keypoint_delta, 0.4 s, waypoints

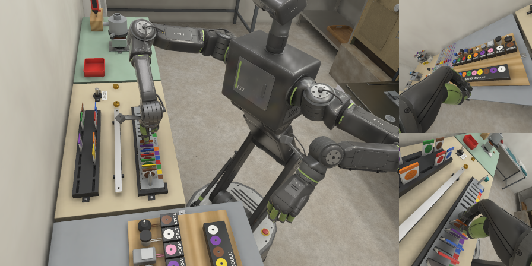R -123 877 901, 5 99 -10, -23 11 97, 1, tips 15 38 125, 24 55 126, 6 54 125, -10 41 62, -22 40 56. L 274 740 503, -1 100 0, 75 1 66, 0, tips 15 -42 124, 24 -50 125, 6 -50 125, -10 -42 60, -22 -40 55. Base. Camera 947, 6 67 74, 100 -9 0

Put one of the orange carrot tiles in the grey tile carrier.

R500500499501500495499501504t501499500i500501500m500501500r500500501l500499501 L500501498t500498499i499501500m500501499r500500499l501501499 B500500500
